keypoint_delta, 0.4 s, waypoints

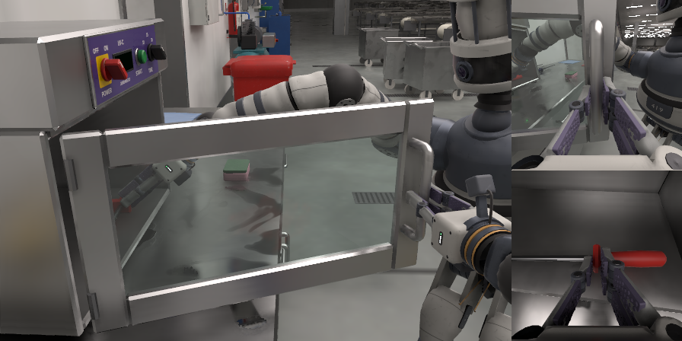R -277 391 905, -78 62 -5, -5 3 100, 11. L 251 297 656, -19 1 98, 98 0 19, 15. Camera 465, -1 35 94, 100 2 0

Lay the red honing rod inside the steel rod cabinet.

R500508502501500483500501517 L501500500484500497513500502
